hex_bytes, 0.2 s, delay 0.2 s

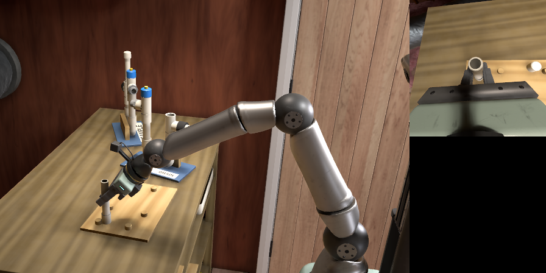R -255 697 1122, -70 71 10, 15 0 99, 20. Base. Camera 783, 2 40 92, 100 -4 0

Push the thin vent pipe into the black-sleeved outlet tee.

8C6832725800800800FF8800800800
